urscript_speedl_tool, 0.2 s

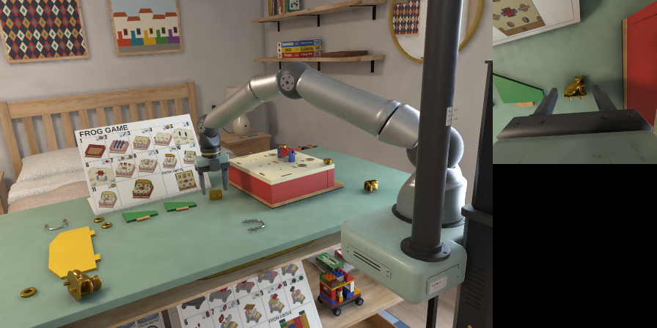R -141 463 1234, 0 100 0, 93 0 36, 68. Base. Camera 502, -2 29 96, 100 7 0

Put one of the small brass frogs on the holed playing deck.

speedl(in_tool([0.001, -0.001, 0.076, 0.00, 0.00, 0.00]), a=5)
rq_move(98)
set_base([0.000, 0.000, 0.00])
